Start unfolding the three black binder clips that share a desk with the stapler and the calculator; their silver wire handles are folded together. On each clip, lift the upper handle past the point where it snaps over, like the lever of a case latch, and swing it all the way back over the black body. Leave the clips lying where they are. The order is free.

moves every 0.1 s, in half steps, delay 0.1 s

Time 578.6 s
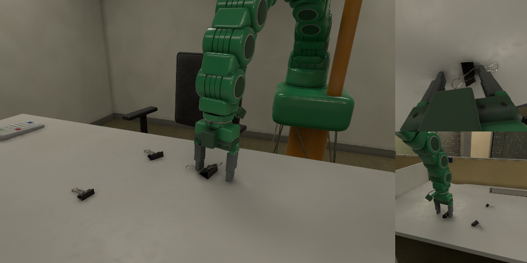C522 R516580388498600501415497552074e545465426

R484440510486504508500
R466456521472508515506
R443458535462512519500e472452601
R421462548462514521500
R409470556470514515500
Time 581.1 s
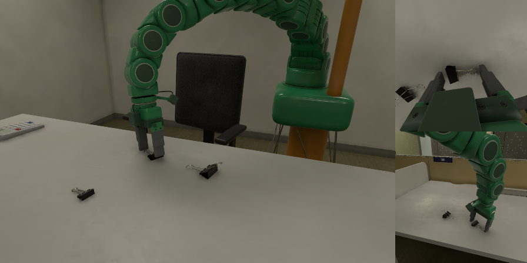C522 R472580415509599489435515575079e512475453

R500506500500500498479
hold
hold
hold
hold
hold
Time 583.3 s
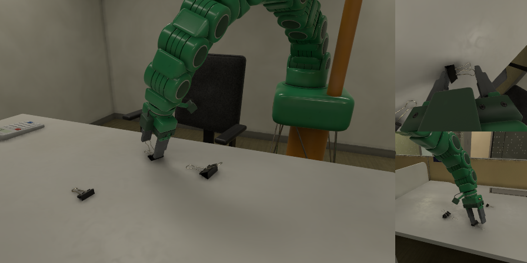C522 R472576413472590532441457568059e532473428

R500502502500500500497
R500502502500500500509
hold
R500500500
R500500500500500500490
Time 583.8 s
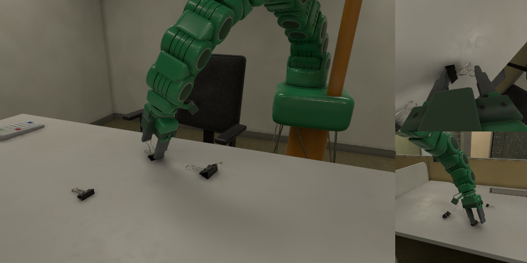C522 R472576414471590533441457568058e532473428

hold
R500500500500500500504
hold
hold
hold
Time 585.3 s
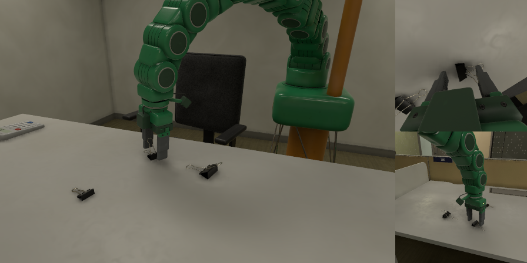C522 R475578410497600503434496575063e520471442

R510500490471500475500
R510498488471500475500
R508498490478500480500
R502504494490500492500
R502510498504500504500
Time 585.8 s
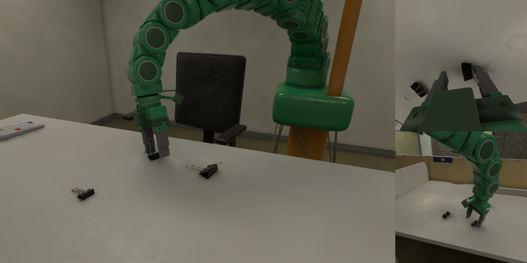C522 R477578408515597483436523573063e513474451

R502512500516500514500
R502512500522500520500
R502512498524500522500
R502510500520500518500
hold
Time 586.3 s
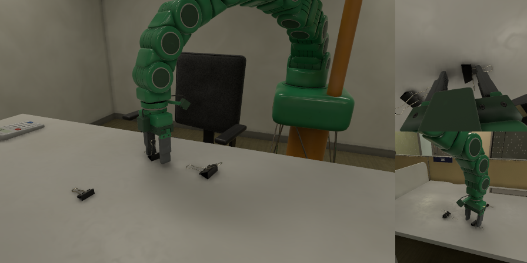C522 R478581408499600501434499575063e520472441

R500504500
hold
hold
R500472500
R500444500500502502500
R494444492492508514500
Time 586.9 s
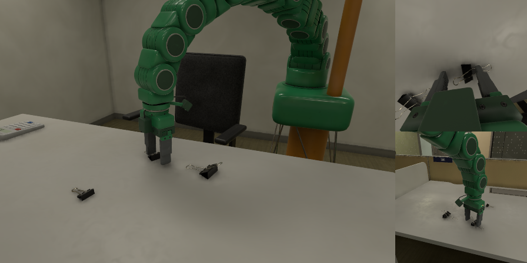C522 R477577408498600501434498575063e522468442

R486464484484514524494
R477472474479518532500
R469470465477520536500
R461470453473522537500
R457474445471524535500
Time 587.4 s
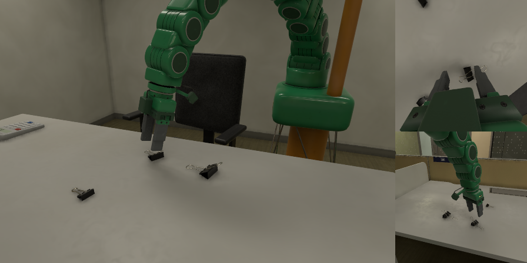C522 R472567401472595488448495585057e529459444

R447476435471526533500
R439482427473526529500e515534460
R432490417474528523500
R432496411478530516500
R445504427486528508500
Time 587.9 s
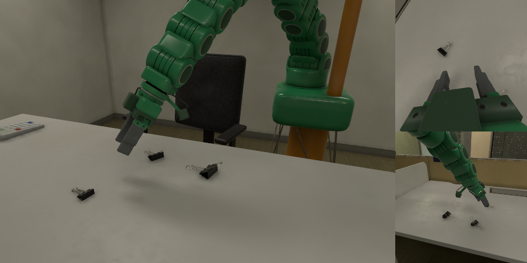C522 R457563385447582478468505595057e532465435

R459512445492524502500
R463510457496522500500
R465514459498520500500
R473516467500518498500e489566462
R482522478502516496500
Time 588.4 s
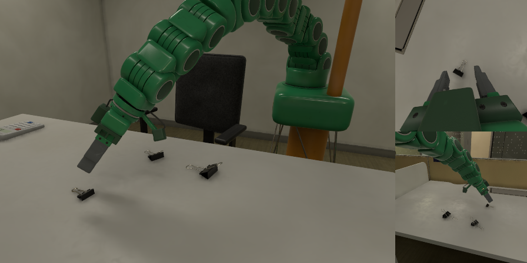C522 R445566369441580487492510599057e527487422

R486522484502518496500
R492518486502514498500
R496512494
R498500500500502500500
hold
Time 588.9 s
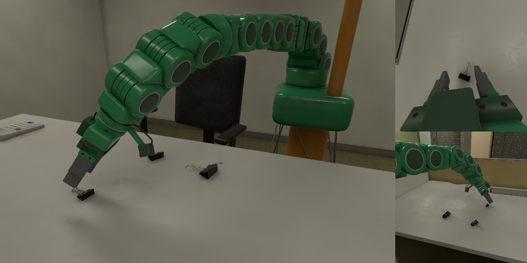C522 R442570366442582494503509600057e526499418

R500500500
R500508498
R498530498
R498544498500502500500e504542488
R498540498e506538490
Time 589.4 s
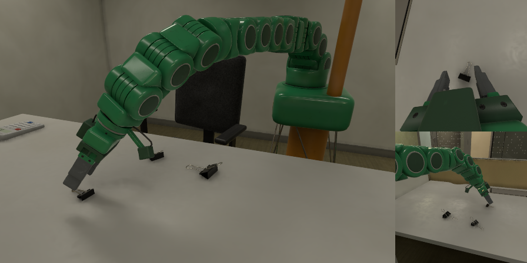C522 R442574365443582495504509600057e526505417

R500524498e502522496
R500512500
hold
hold
R500498500500500500474
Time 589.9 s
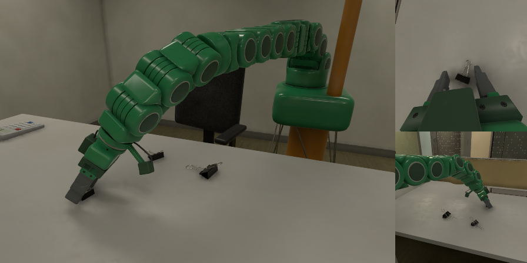C522 R442579365443582495504509600057e526508416

hold
hold
hold
hold
hold
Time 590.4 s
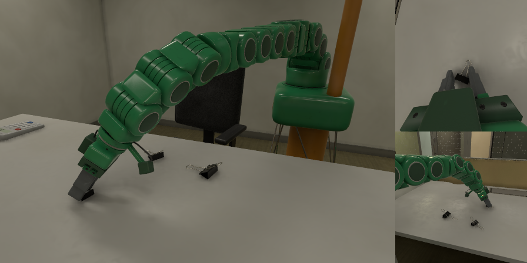C522 R442579365443582495504509600034e526508416

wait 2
R510498508500502500500
R520500518
R531498527500504500500
R537502537500508500500
R541496539500508500500
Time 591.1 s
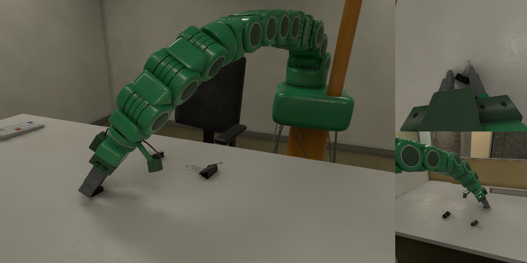C522 R447579371442581497508510599034e530495417

R545500541502508498500
R545498541502508498500
R543502543502508498500
R541496539500508500500
R541500539500508500500
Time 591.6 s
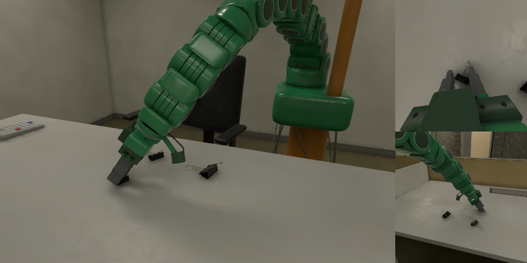C522 R460579381442581500514510599034e536483420

R535500533502508498500
R523498526502506498523
R514502514
hold
hold
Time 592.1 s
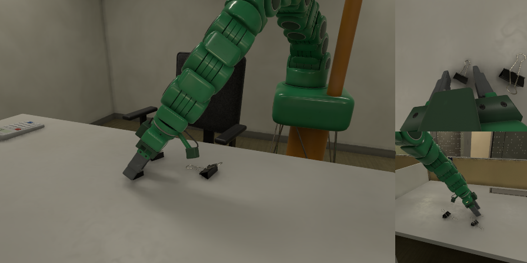C522 R465579387442582503518509598057e539479422

hold
hold
R500482500
R500466502502498498510
R500466502508484488500
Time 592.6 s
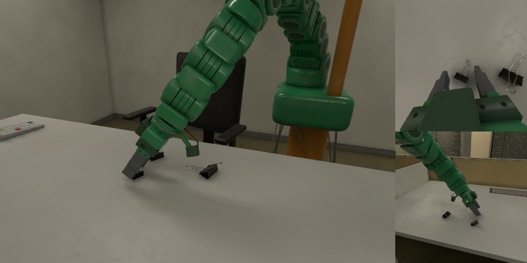C522 R465575387443582503517508598058e539476422

R498476502514470476500
R496484504515462472500
R498486504515460472500
R498488502513456470500e453494527
R498494506511450466500
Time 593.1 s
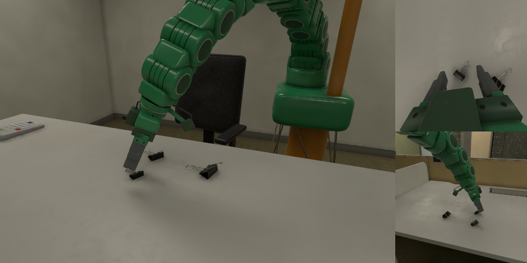C522 R465571388463593499486495599067e531471428

R498498506509440462500
R500500506505440462500
R498502504501444466500
R498504506497448468500
R500508504495452472500
